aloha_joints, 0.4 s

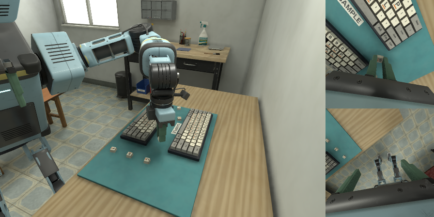R joints 146 8 -74 99 -63 104 -82, 365 25 263, 0 0 -100, 0 -100 0, 110. L joints -18 115 46 108 103 -79 97, 478 393 67, 0 0 -100, 88 -47 0, 15. Torso joints 329. Base. Camera 812 57 441, -61 62 -50, 71 71 2
[-0.313, 2.010, 0.803, 1.878, 1.802, -1.376, 1.700, 0.14, 2.555, 0.141, -1.292, 1.730, -1.093, 1.812, -1.433, 1.00, 0.329, 0.000, 0.000, 0.000]

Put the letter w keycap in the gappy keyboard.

[-0.139, 1.743, 0.781, 1.970, 1.720, -1.590, 1.883, 0.00, 2.552, 0.142, -1.293, 1.731, -1.094, 1.811, -1.434, 1.00, 0.329, 0.000, 0.000, 0.000]
